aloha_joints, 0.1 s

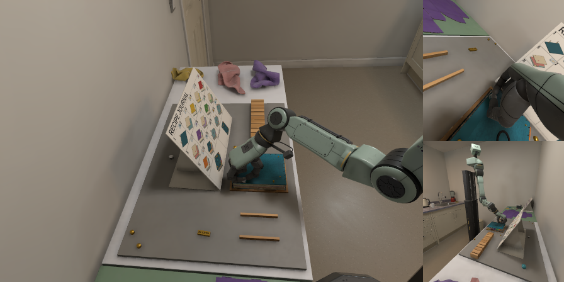R joints 44 12 79 35 -74 -66, 528 -266 47, 2 1 -100, 95 30 3, 3, tips 20 39 128, 25 69 130, 8 53 76, -13 51 68. Torso joints 829. Base. Camera 499 372 817, 15 -73 -67, -99 -12 -8
[0.773, 0.210, 1.384, 0.608, -1.294, -1.152, 0.02, 0.020, 0.039, 0.128, 0.025, 0.069, 0.130, 0.008, 0.053, 0.076, -0.013, 0.051, 0.068, 0.829, 0.000, 0.000, 0.000]

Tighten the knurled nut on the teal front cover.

[0.736, 0.119, 1.502, 0.489, -1.139, -0.850, 0.00, 0.026, 0.060, 0.117, 0.029, 0.049, 0.117, 0.008, 0.054, 0.076, -0.014, 0.051, 0.067, 0.828, 0.000, 0.000, 0.000]
